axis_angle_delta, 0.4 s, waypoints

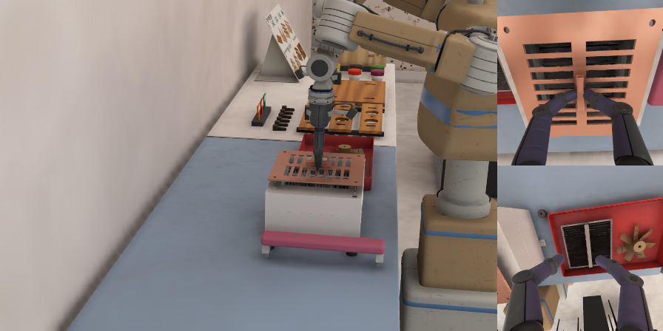R 359 -289 955, 0 0 -100, -17 -99 0, 48, tips 0 -33 146, 0 32 146. L 352 -3 937, 0 0 -100, 0 100 0, 5, tips 0 12 145, 0 -10 146. Base. Camera 226 1775 1576, 16 -93 -35, -99 -17 0

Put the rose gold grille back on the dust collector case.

right position: 0.0 0.0 0.0; gripper: 4.9; thumb: 0.0 -0.1 0.0; index: 0.0 0.1 0.0
left position: 0.0 0.1 -0.9; gripper: 0.0; thumb: 0.0 -2.4 -1.3; index: 0.0 3.5 -2.3
base: 0.0 0.0 0.0
